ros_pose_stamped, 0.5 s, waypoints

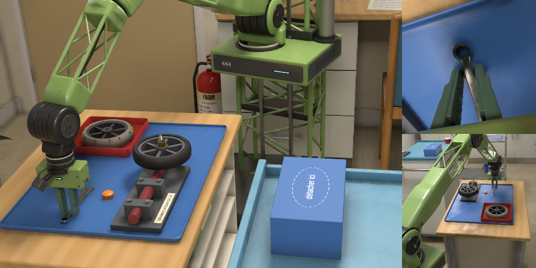R 1070 -2 743, 0 1 -100, 30 -95 -1, 19. Base. Camera 2039 1010 1600, -75 -49 -44, -52 85 -6
pose: {position: {x: 1.0696, y: -0.0022, z: 0.7434}, orientation: {x: -0.988, y: -0.152, z: -0.003, w: 0.006}}
gripper: {position: 0.0187}
base: {forward: 0.0000, left: 0.0000, turn_left: 0.000}

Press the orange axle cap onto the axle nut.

pose: {position: {x: 1.0681, y: -0.0007, z: 0.7593}, orientation: {x: -0.988, y: -0.153, z: -0.002, w: 0.005}}
gripper: {position: 0.0427}
base: {forward: 0.0000, left: 0.0000, turn_left: -0.001}
